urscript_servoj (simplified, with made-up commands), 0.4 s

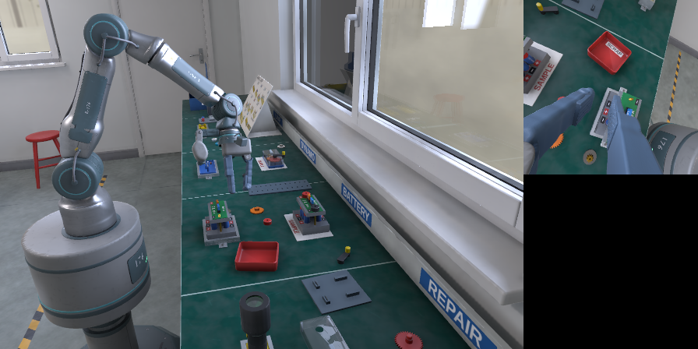R joints -16 16 117 -36 56 -71, 488 7 144, 8 -49 -87, -94 -33 9, 27. Torso joints 64. Base. Camera 647 -1026 629, -7 92 -39, 100 5 -5
servoj([-0.2852, 0.2872, 2.0354, -0.6305, 0.9830, -1.2430])
rq_move(178)
set_torso([0.064])
set_base([0.000, 0.000, 0.0000])

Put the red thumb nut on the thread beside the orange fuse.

servoj([-0.1280, 0.4153, 1.8123, -0.1110, 0.9397, -1.8810])
rq_move(153)
set_base([0.000, 0.000, -0.0002])
